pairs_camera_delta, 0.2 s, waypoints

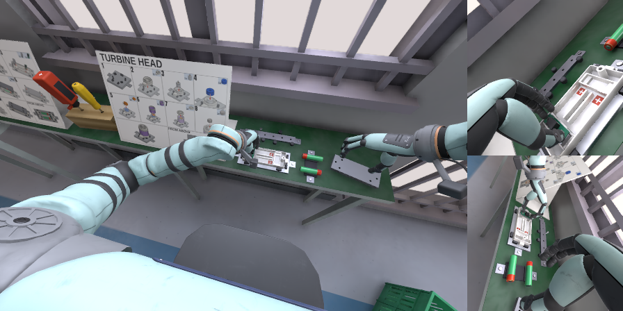R 303 14 418, 3 49 87, -71 -60 36, 54, tips 13 6 104, 20 73 105, 5 73 105. L 64 -17 580, 21 49 85, -45 81 -36, 26, tips 13 -20 105, 20 -58 106, 5 -58 105. Base. Head 14 52. Camera 1323, -4 -49 -87

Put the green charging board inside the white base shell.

R: position x=+0 y=+0 z=+0 grip=-1 thumb thumb_x=+0 thumb_y=+0 thumb_z=+0 middle middle_x=+0 middle_y=+0 middle_z=+0 | L: position x=-1 y=-1 z=+1 rotation rx=-0.3 ry=-5.8 rz=-3.6 grip=-1 thumb thumb_x=+0 thumb_y=+0 thumb_z=+0 index index_x=+0 index_y=-1 index_z=+0 middle middle_x=+0 middle_y=-1 middle_z=+0
